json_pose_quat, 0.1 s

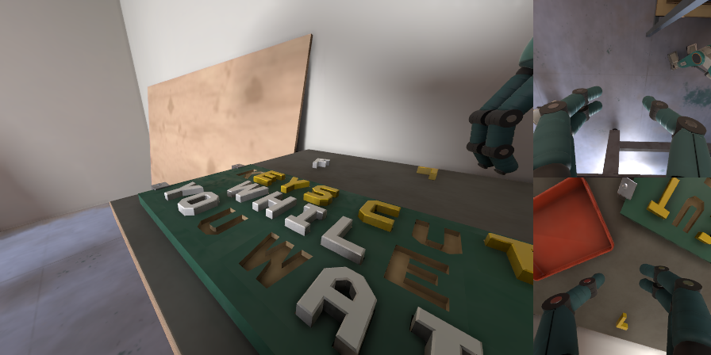R 465 -185 83, 1 0 -100, -8 100 0, 48, tips 0 -33 145, 12 32 147, -12 32 147. L 252 636 154, 1 0 -100, -43 -90 0, 56, tips 0 37 145, 12 -35 147, -12 -36 146. Base. Camera 184 31 131, 88 32 -34, 34 -94 0
{"right": {"position": [0.465, -0.185, 0.083], "rotation": [0.004, -0.039, 0.999, 0.001], "gripper": 0.048, "thumb": [0.000, -0.033, 0.145], "index": [0.012, 0.032, 0.147], "middle": [-0.012, 0.032, 0.147]}, "left": {"position": [0.252, 0.636, 0.154], "rotation": [0.001, -0.975, 0.221, -0.002], "gripper": 0.056, "thumb": [0.000, 0.037, 0.145], "index": [0.012, -0.035, 0.147], "middle": [-0.012, -0.036, 0.146]}, "base": [0.000, 0.000, 0.000]}

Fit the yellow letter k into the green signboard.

{"right": {"position": [0.464, -0.252, 0.082], "rotation": [0.001, -0.091, 0.996, -0.003]}, "left": {"position": [0.252, 0.637, 0.153], "rotation": [0.002, -0.975, 0.221, -0.001], "index": [0.012, -0.036, 0.147]}}
